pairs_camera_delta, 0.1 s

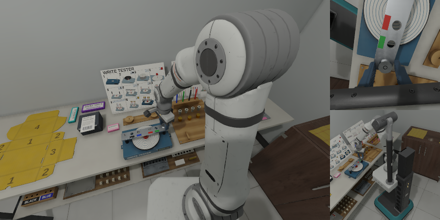R -5 82 696, 0 68 74, -57 -60 55, 38. Base. Camera 1544, 0 -68 -74

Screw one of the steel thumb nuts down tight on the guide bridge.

position x=-1 y=+0 z=+0 rotation rx=+0.0 ry=-4.4 rz=-4.8 grip=-20 | base forward=+0 left=+0 turn_left=+0.0
